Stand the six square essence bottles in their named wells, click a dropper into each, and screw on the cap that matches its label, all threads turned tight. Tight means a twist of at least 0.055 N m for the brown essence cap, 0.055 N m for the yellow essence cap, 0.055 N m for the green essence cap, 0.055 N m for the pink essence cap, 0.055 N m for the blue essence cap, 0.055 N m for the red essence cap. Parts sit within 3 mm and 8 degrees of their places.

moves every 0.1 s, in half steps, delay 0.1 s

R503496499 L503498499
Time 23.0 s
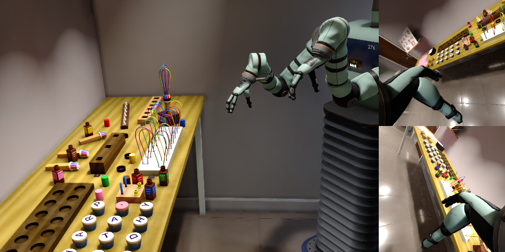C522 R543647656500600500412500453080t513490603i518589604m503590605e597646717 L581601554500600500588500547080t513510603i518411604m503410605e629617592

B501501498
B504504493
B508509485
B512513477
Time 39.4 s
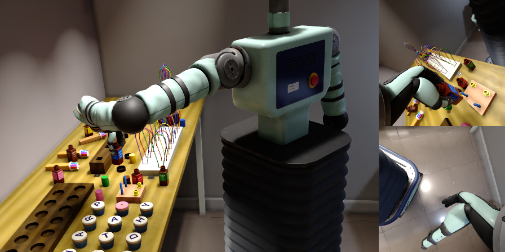C522 R620758634522570432482571568080t513490603i518589604m503590605e627648616 L428645568500600501463501407024t513481604i517444605m503444605e455586493

B534490477
B540487472
B545485468
L502496504 B550483464
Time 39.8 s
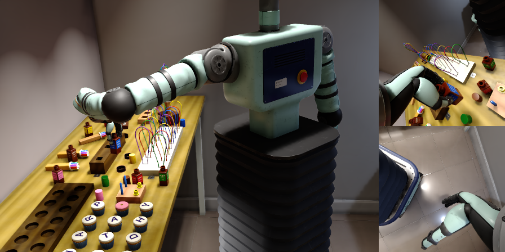C522 R619758646517570431487571569080t513490603i518589604m503590605e624648627 L422646595500600500456500410024t513481604i517444605m503444605e442586519

B555482461
B559481459
B562479457
B564478455
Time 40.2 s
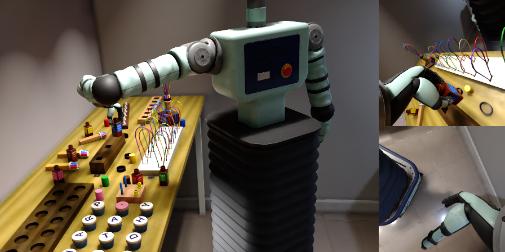C522 R619758663508570429496571570080t513490603i518589604m503590605e622648645 L418645637500600500445500416024t513481604i517444605m503444605e428586561

B565478454
B565478454
B565478454
B564478455
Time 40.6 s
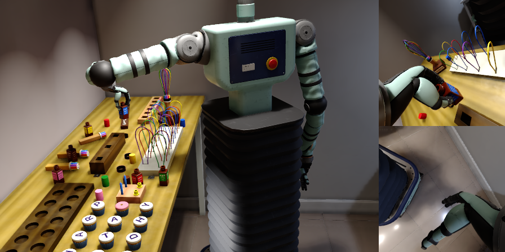C522 R622758684498570428506572570080t513490603i518589604m503590605e622648665 L419646687500600500434500425024t513481604i517444605m503444605e418586609

B562479456
B559480458
B555481461
B550483465
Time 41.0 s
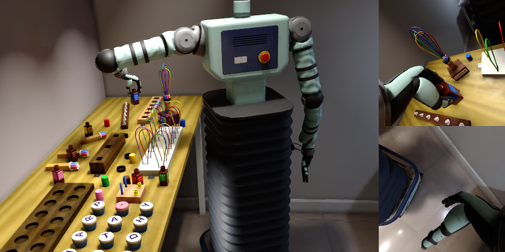C522 R628758702489570429515572568080t513490603i518589604m503590605e625648683 L427646733500600500424500435024t513481604i517444605m503444605e416586654

B545485468
B540487472
B534490477
B526492482
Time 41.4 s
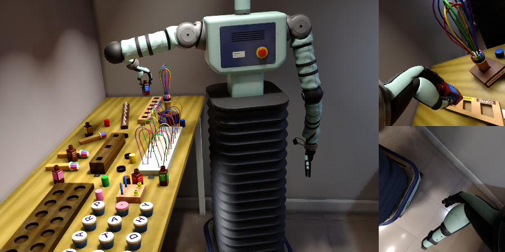C522 R634758715482570431521572566080t513490603i518589604m503590605e629648695 L436646764500600500419500442024t513481604i517444605m503444605e417586685

B519494486
B512496491
hold
hold
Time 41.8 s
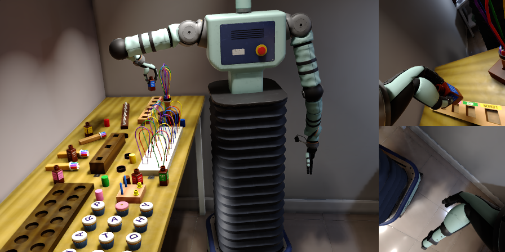C522 R636758720479570431524572566080t513490603i518589604m503590605e630648698 L441646776500600500416500445024t513481604i517444605m503444605e419586695

hold
hold
hold
hold
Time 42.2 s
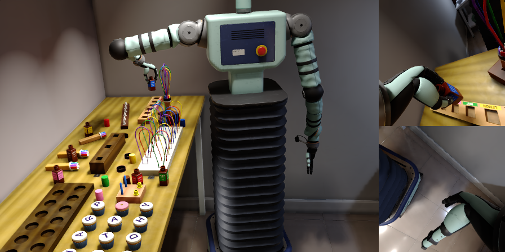C522 R636758719479570432524571566080t513490603i518589604m503590605e630648698 L440645775500600500416500445024t513481604i517444605m503444605e418586695

hold
hold
hold
L499500512496490499500t501484496m500506498
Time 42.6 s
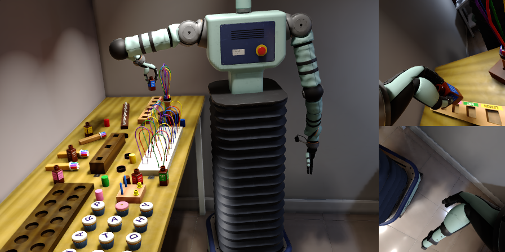C522 R636758719479570431524572566080t513490603i518589604m503590605e630648698 L440646776500600500416500445024t513481604i517444605m503444605e418586695

L497504529490478501500
L497508548487466501500
L496514564488458499500
L494520578489456498500
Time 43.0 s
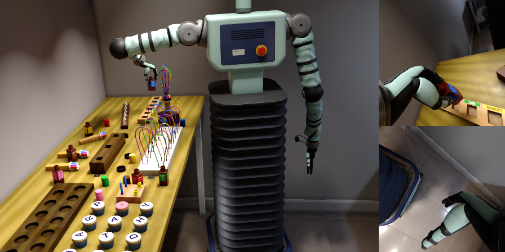C522 R636758719479570431524571566080t513490603i518589604m503590605e630648698 L440647781501600493426496433024t513481604i517444605m503444605e418586700

L492526588489454498500
L490534587489454498500
L492542581491456496500
L495554562492456494500
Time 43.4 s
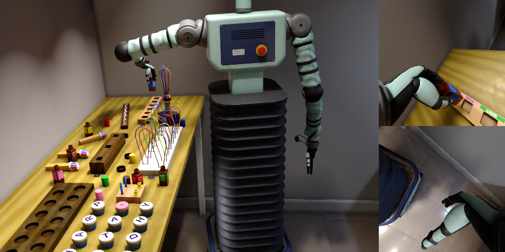C522 R636758719480570431524572566080t513490603i518589604m503590605e630648698 L437655801508598484456489411024t513481604i517444605m503444605e422596719

L496560538492458494500
L498552521492466494500
L500538507493476496500
L501518498497488498500
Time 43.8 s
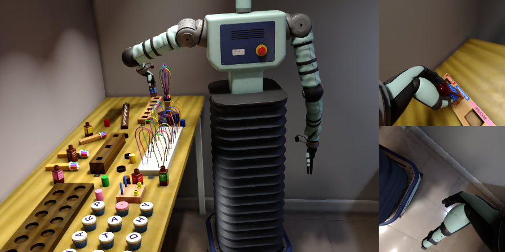C522 R636758719479570431524572566080t513490603i518589604m503590605e630648698 L437667809518596481482484403024t513481604i517444605m503444605e427603726

hold
hold
hold
hold
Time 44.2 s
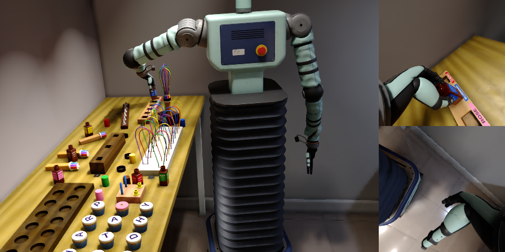C522 R636758719479570431524572566080t513490603i518589604m503590605e630648698 L437669809519596480485483403024t513481604i517444605m503444605e427604725

hold
hold
hold
L501494498
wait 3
L499506504499498497500
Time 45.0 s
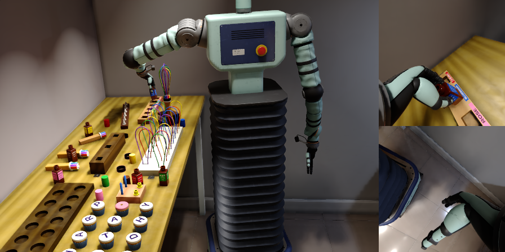C522 R636758719479570431524572566080t513490603i518589604m503590605e630648698 L437669809519596480485483403024t513481604i517444605m503444605e427603725

L496516509
L496514509
L497508505
L498504503
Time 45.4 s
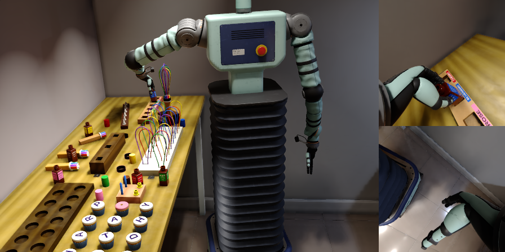C522 R636758719479570431524572566080t513490603i518589604m503590605e630648698 L436672811521596480486483403024t513481604i517444605m503444605e429606728

L498504503504502505500
L504504498511500512500
L510506492517500518500
L512508486520500520500
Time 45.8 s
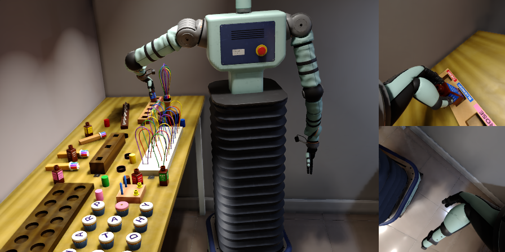C522 R636758719479570431524572566080t513490603i518589604m503590605e630648698 L436674811512598487486489402024t513481604i517445605m503444605e428607725

L513510487521500519500
L512512489514500514500
L508512491509500508500
L505506496505500503500
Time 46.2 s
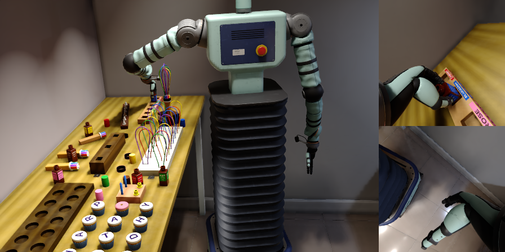C522 R636758719479570431524572566080t513490603i518589604m503590605e630648698 L437677809502600498487498401024t513481604i517444605m503444605e427607720

hold
L501500498
hold
Lt500488497i500508497m500504498
Lt500496499i500503499m500502499
L501498498t500501500i500499500m500499500
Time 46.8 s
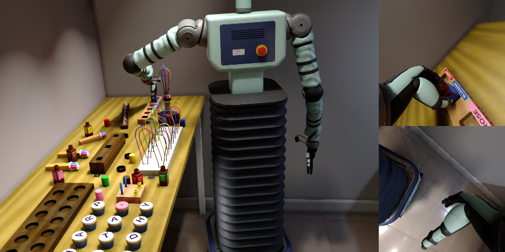C522 R636758719479570431524572566080t513490603i518589604m503590605e630648699 L438678809501600500487500401025t513482604i517445605m503444605e427608718

L501496498t500501500i500498500m500498500
L500494500t500501500i500498500m500498500
L500484500t500502500i500498500m500497500
L501470498t500505500i500493500m500493500
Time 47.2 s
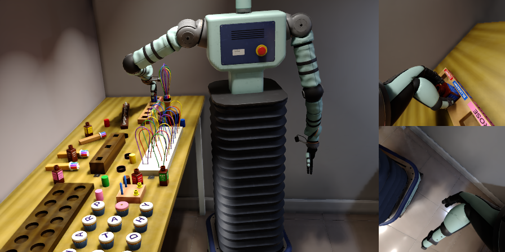C522 R636758719479570431524572566080t513490603i518589604m503590605e630648698 L438677809501600499487499401029t513484604i517442605m503442605e427608718

L501452498t500510500i500488500m500488500
L501438498t500514500i500484500m500484500
L503428499i500487500
L503426499502500501500t500506500
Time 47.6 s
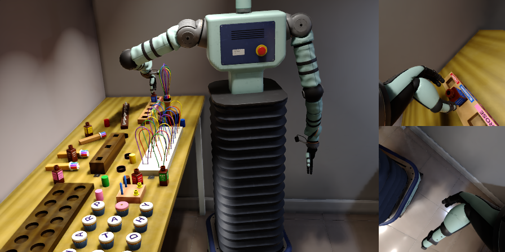C522 R636758719479570431524572566080t513490603i518589604m503590605e630648698 L438664809501600499487500401058t512497604i517426605m503426605e423600717

L503436499m501497500
L503454499
L500474500
hold
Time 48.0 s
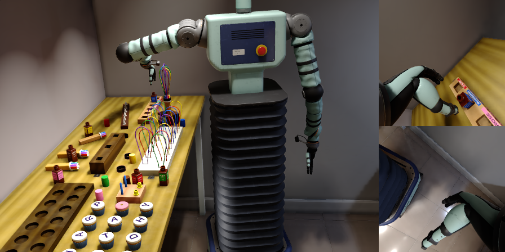C522 R636758719479570431524572566080t513490603i518589604m503590605e630648698 L438654809500600500487500401063t512499604i517423605m504423605e421594716

L503496499
hold
hold
B494501502
B483503504
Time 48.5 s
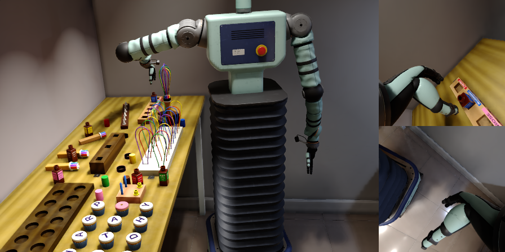C522 R636758719479570431524572566080t513490603i518589604m503590605e630648698 L438654809501600500487500401063t512499604i517423605m504423605e421594716

L500494493 B471506507
L498492484502500501500 B460508510
B451510512
B444511513
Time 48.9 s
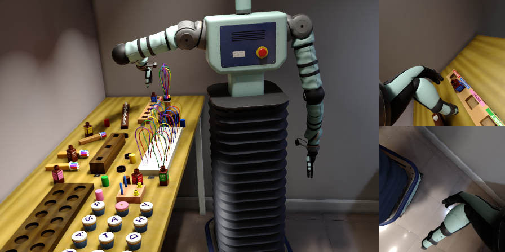C522 R633758704482570431522572566080t513490603i518589604m503590605e628648682 L432654788500600500490500400063t512499604i517423605m504423605e418593693

B440511514
B439512515
B440512515
B442511514
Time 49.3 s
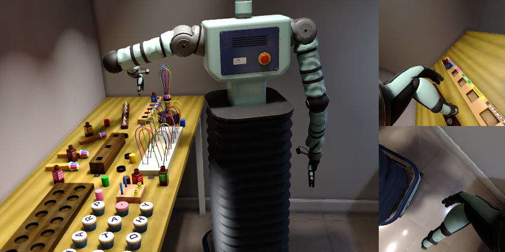C522 R629758680485570430519572567080t513490603i518589604m503590605e625648659 L425654754500600500495500400063t512499604i517423605m504423605e415594661

L502496501 B448510512
B456508511
B466506509
B477505506
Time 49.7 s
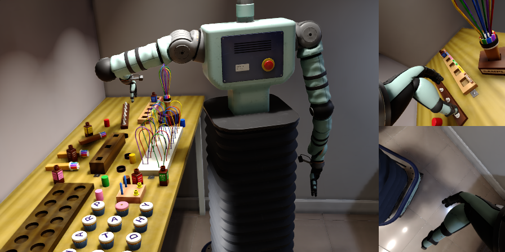C522 R628758662487570430516571568080t513490603i518589604m503590605e624648642 L420653729500600501498501400063t512499604i517423605m504423605e414594636

B489503502
hold
hold
hold
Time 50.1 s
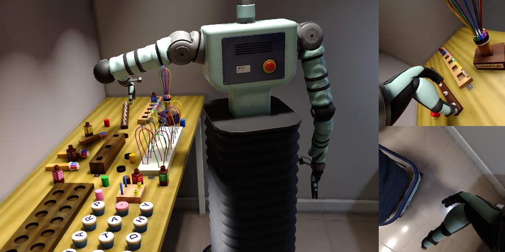C522 R627758660487570429516572568080t513490603i518589604m503590605e624648639 L420654727500600500499500400063t512499604i517423605m504423605e414594633

hold
hold
L502490479500494500500
L500490467500486500500
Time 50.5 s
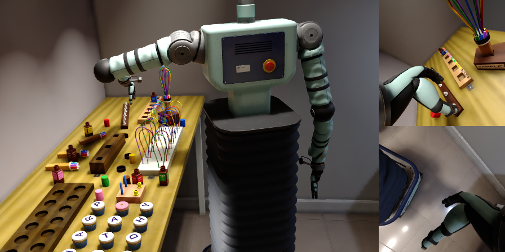C522 R627758660487570430516572568080t513490603i518589604m503590605e624648639 L420654725500600500500500400063t512499604i517423605m504423605e414593631

L495492449500480500500
L491492430500476500500
L485492411500474500500
L476494398500474500500
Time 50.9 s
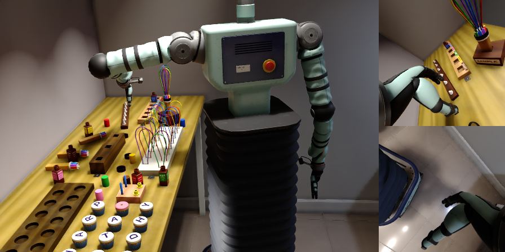C522 R627758660487570429516572568080t513490603i518589604m503590605e624648639 L418653713500600501516501401063t512499604i517423605m504423605e412586623

L471496395500474500500e509422436
L466498399498474499500e514436442
L461500403497474501500e519462431
L454502407499474502500e524492420
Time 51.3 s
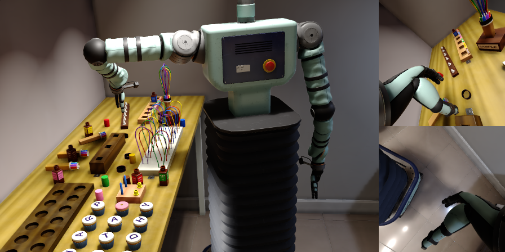C522 R627758660487570430516572568080t513490603i518589604m503590605e624648639 L411652691501600501535500406063t512499604i517423605m504423605e414570608

L442500406499472502500e533520402
L436500408499472502500e542542401
L434504411499472502500e546554413
L431506416499472502500e545558432
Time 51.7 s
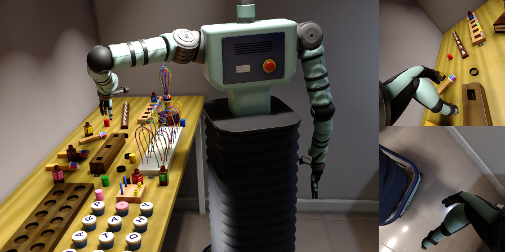C522 R627758660487570430516571568080t513490603i518589604m503590605e624648639 L398653670500600501553501415063t512499604i517423605m504423605e421573589

L426510423499472502500e542560447
L423514428499474502500e536558464
L420518435498474499500e524546482
L419522442498472499500e507528500
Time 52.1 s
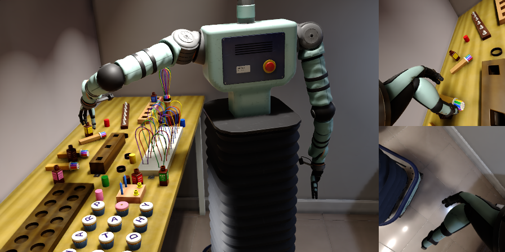C522 R627758660487570430516571568080t513490603i518589604m503590605e624648639 L379657651500600501571500430063t512499604i517423605m504423605e431587576

L424532452499474502500e497524512
L433538463499476502500e491528521
L456536480499480502500
L478530493499486502500
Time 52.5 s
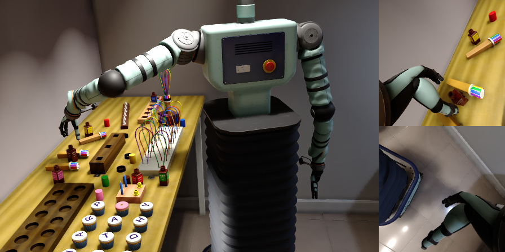C522 R627758660487570430516571568080t513490603i518589604m503590605e624648639 L365665642501600500583500444063t512499604i517423605m504423605e430593579

L493516500499492502500
L501502503
hold
hold
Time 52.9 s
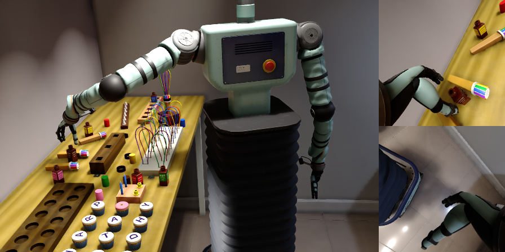C522 R627758660487570430516571568080t513490603i518589604m503590605e624648639 L364667642500600500585500447063t512499604i517423605m504423605e430595580

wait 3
L501496503
hold
hold
L500520507500486500500t500497500i500504500m500503500
L501544510500476500500t500491500i500510500m500509500
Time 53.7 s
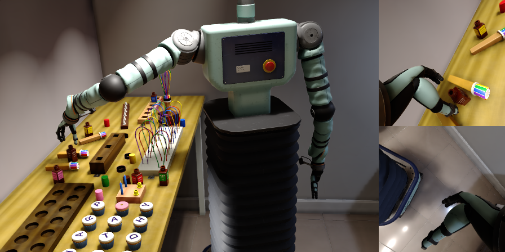C522 R627758660487570430516571568080t513490603i518589604m503590605e624648639 L363669643500600500587500450062t512498604i517424605m504423605e430598581

L501548510500482500500t500487500i500513500m500512500
L501542506499490502500t500488500i500513500m500512500
L502526501t500489500i500512500m500512500
L502508501t500490500i500505500m500510500
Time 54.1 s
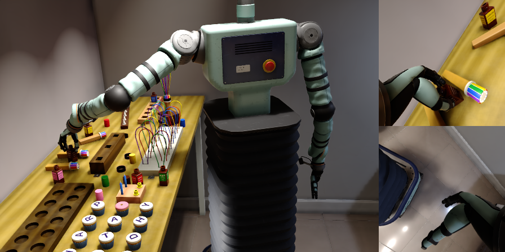C522 R627758660487570430516571568080t513490603i518589604m503590605e624648639 L363679644500600500591500459036t513486604i517438605m504436605e432606584

Lt500495500i500504500m500505500
Lt500501500i501500500m499500500
Lt500495498i500504499m500502499
L502492501t501487497i500508498m500504498
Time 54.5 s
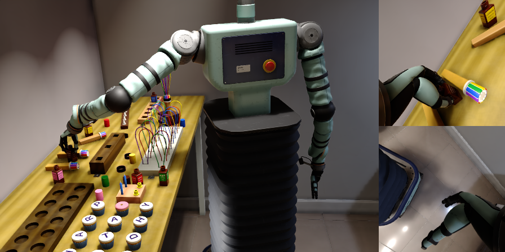C522 R627758660487570430516571568080t513490603i518589604m503590605e624648639 L363679644500600500591500459028t513482604i518442605m503441605e432607585

L502478501t501483496i499511497m500505498
L502462504t501485496
L506446509501506498500t501484496i500512497m500507498
L512434518503514495500
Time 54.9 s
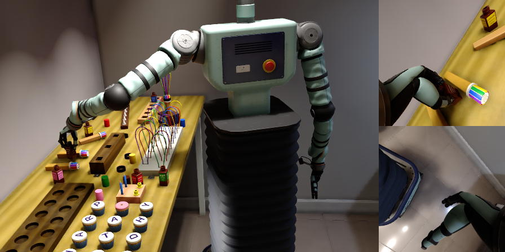C522 R627758660487570430516571568080t513490603i518589604m503590605e624648639 L364672644500600500590500457025t513480604i517443605m503442605e431602583

L526428541503520495500
L539430561502526494500i499511497
L546442576502528494500
L552454585502528494500
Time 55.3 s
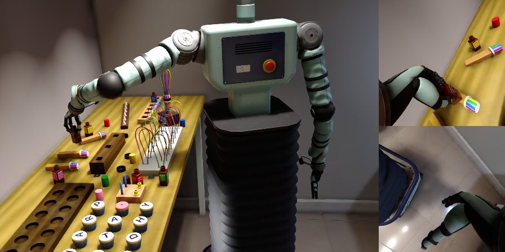C522 R627758660487570430516571568080t513490603i518589604m503590605e624648639 L371658656504600501581497441024t513480604i518444605m503442605e427592583

L554466589502528494500
L556472590502528494500
L556478592502528494500
L556482592502528494500
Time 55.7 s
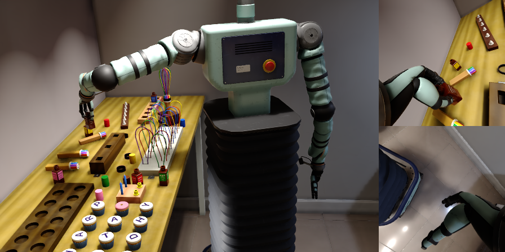C522 R627758660487570430516571568080t513490603i518589604m503590605e624648639 L383653676509600501566495425024t513480604i517444605m503442605e421588592

L556484592500528493500
L558488591499528494500
L556492592501528496500
L556494592502526494500
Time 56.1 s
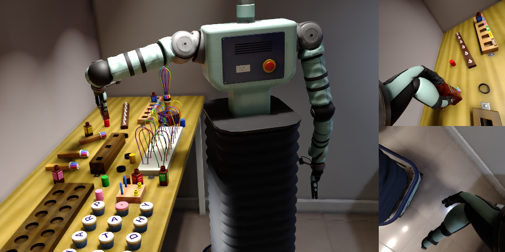C522 R627758660487570430516572568080t513490603i518589604m503590605e624648639 L396651696513599498549492413024t513480604i517444605m503442605e416589606

L558496594500528493500e493538577
L558500594499528494500e499548581
L558504594499528494500
L558506591499528494500
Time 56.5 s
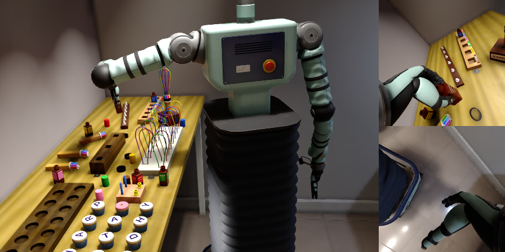C522 R627758660487570430516572568080t513490603i518589604m503590605e624648639 L408652716516598493529489405024t513480604i517444605m503442605e415598624

L558510591499526494500
L556514590501526496500
L555522587501528496500
L555530584499528494500
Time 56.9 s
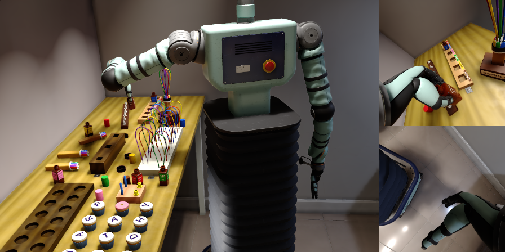C522 R627758660487570429516572568080t513490603i518589604m503590605e624648639 L419655734518598489510487401024t513480604i517444605m503442605e418604640

L546540571498526496500t500484496
L537548556498524496500
L523546534498520496500
L508536513498514499500
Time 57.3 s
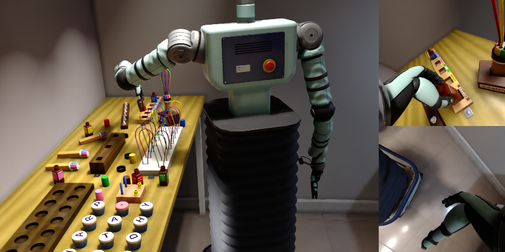C522 R627758660487570429516572568080t513490603i518589604m503590605e624648639 L429666749520596482488484402025t512480604i517444605m503442605e431611664

L502518501
L501502498500500500500
hold
hold
